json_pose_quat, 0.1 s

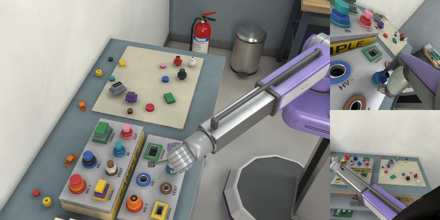R 465 527 57, 0 -2 -100, 39 -92 2, 12, tips 17 24 122, 16 70 123, 7 33 70, -8 29 64, -17 31 56. Base. Camera 229 1204 1086, 25 -64 -72, -93 -38 1
{"arm": {"position": [0.465, 0.527, 0.057], "rotation": [0.009, 0.980, 0.201, -0.001], "gripper": 0.012, "thumb": [0.017, 0.024, 0.122], "index": [0.016, 0.070, 0.123], "middle": [0.007, 0.033, 0.070], "ring": [-0.008, 0.029, 0.064], "little": [-0.017, 0.031, 0.056]}, "base": [0.000, 0.000, 0.000]}

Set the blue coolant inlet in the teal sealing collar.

{"arm": {"position": [0.465, 0.527, 0.056], "rotation": [0.010, 0.989, 0.145, -0.006], "gripper": 0.013, "thumb": [0.017, 0.023, 0.122], "index": [0.016, 0.071, 0.123], "ring": [-0.008, 0.029, 0.063], "little": [-0.018, 0.031, 0.056]}}
